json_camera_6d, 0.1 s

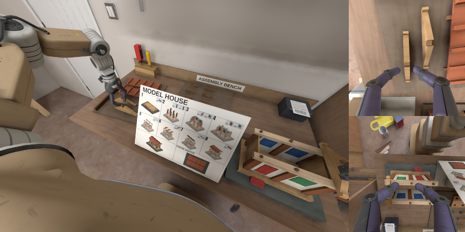R 384 132 232, 0 65 76, -90 -33 27, 34, tips 0 -25 146, 0 25 147. L -302 -81 665, 1 64 77, 39 -71 59, 27, tips 0 22 146, 0 -22 146. Base. Head 25 50. Camera 550, 0 -64 -77
{"right": {"position": [0.384, 0.132, 0.232], "rotation": [-0.428, 0.689, -0.585, -0.904, -0.329, 0.273], "gripper": 0.034, "thumb": [0.000, -0.025, 0.146], "index": [0.000, 0.025, 0.147]}, "left": {"position": [-0.302, -0.081, 0.665], "rotation": [-0.919, -0.299, 0.257, 0.394, -0.707, 0.588], "gripper": 0.027, "thumb": [0.000, 0.022, 0.146], "index": [0.000, -0.022, 0.146]}, "base": [0.000, 0.000, 0.000], "head": [0.435, 0.873]}

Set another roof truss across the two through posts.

{"right": {"position": [0.384, 0.132, 0.232], "rotation": [-0.428, 0.689, -0.586, -0.904, -0.330, 0.272], "gripper": 0.034, "thumb": [0.000, -0.026, 0.146], "index": [0.000, 0.025, 0.147]}, "left": {"position": [-0.302, -0.078, 0.670], "rotation": [-0.919, -0.301, 0.255, 0.394, -0.707, 0.587], "gripper": 0.027, "thumb": [0.000, 0.022, 0.146], "index": [0.000, -0.022, 0.146]}, "base": [0.000, 0.000, 0.001], "head": [0.433, 0.873]}
